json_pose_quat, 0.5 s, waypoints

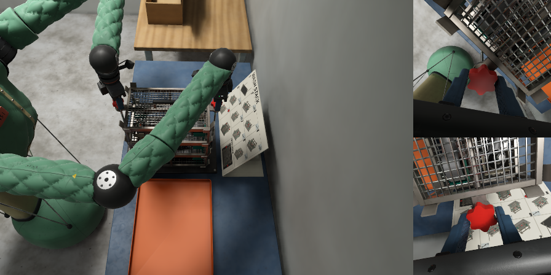R 925 -4 357, 0 1 -100, 1 100 1, 41. L 554 15 356, 0 -1 -100, 49 -87 1, 42. Base. Camera 784 -694 1221, 9 53 -85, 100 -8 5
{"right": {"position": [0.925, -0.004, 0.357], "rotation": [0.001, -0.005, -1.000, -0.003], "gripper": 0.041}, "left": {"position": [0.554, 0.015, 0.356], "rotation": [0.004, 0.968, 0.251, -0.001], "gripper": 0.042}, "base": [0.000, 0.000, 0.000]}

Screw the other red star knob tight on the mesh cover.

{"right": {"rotation": [0.000, -0.509, -0.861, -0.002], "gripper": 0.031}, "left": {"position": [0.554, 0.015, 0.355], "rotation": [0.004, 0.965, -0.263, 0.002], "gripper": 0.032}}
